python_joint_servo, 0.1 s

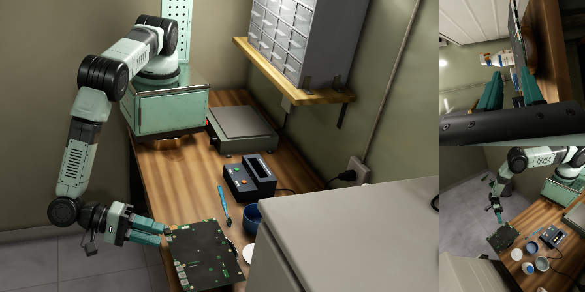R joints 39 84 -4 67 82 88 115, 540 -207 858, 53 83 -16, -4 -16 -99, 31. Camera 1233 -464 1591, -73 42 -53, 44 89 10
arm.servo_j([0.674, 1.468, -0.063, 1.176, 1.429, 1.535, 2.007])
arm.gripper.move(0.031)

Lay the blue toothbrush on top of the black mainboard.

arm.servo_j([0.601, 1.290, -0.129, 1.408, 1.448, 1.409, 1.902])
